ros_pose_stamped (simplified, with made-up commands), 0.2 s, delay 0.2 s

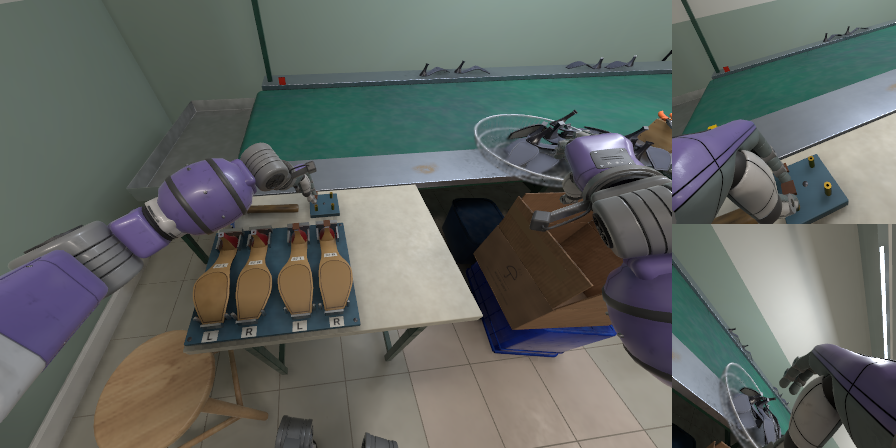R 586 -344 253, 55 -44 -71, 81 7 58, 68, tips 15 5 124, 23 88 125, 6 88 125, -10 41 66. L 639 158 73, 9 -33 -94, -97 -25 0, 5, tips 15 -32 124, 16 -59 126, 7 -44 70, -10 -41 61. Base. Head 10 50. Camera 188 13 510, 63 11 -77, 17 -98 0
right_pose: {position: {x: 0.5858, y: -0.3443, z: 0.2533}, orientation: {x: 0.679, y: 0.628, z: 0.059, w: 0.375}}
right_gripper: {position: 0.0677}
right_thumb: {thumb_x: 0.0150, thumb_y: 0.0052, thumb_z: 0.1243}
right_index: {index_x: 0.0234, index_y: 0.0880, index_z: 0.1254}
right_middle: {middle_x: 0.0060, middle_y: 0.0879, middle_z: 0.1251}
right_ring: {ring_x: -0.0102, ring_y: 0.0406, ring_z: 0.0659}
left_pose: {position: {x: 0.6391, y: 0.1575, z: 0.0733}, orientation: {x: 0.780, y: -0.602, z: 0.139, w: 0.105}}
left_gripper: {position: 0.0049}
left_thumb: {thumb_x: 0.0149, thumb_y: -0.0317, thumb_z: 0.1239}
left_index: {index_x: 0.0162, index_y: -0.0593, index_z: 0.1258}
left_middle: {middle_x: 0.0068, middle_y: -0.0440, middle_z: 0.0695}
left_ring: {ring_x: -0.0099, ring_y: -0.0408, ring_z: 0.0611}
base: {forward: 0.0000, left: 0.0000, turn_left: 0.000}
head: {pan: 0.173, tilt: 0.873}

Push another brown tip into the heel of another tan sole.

right_pose: {position: {x: 0.5857, y: -0.3442, z: 0.2534}, orientation: {x: 0.679, y: 0.628, z: 0.059, w: 0.376}}
right_gripper: {position: 0.0681}
right_thumb: {thumb_x: 0.0151, thumb_y: 0.0053, thumb_z: 0.1243}
right_index: {index_x: 0.0233, index_y: 0.0879, index_z: 0.1254}
right_middle: {middle_x: 0.0060, middle_y: 0.0881, middle_z: 0.1252}
right_ring: {ring_x: -0.0102, ring_y: 0.0406, ring_z: 0.0661}
left_pose: {position: {x: 0.6202, y: 0.1774, z: 0.1030}, orientation: {x: 0.701, y: -0.696, z: 0.122, w: 0.096}}
left_gripper: {position: 0.0000}
left_thumb: {thumb_x: 0.0159, thumb_y: -0.0357, thumb_z: 0.1239}
left_index: {index_x: 0.0167, index_y: -0.0557, index_z: 0.1247}
left_middle: {middle_x: 0.0068, middle_y: -0.0440, middle_z: 0.0693}
left_ring: {ring_x: -0.0099, ring_y: -0.0408, ring_z: 0.0610}
head: {pan: 0.172, tilt: 0.873}
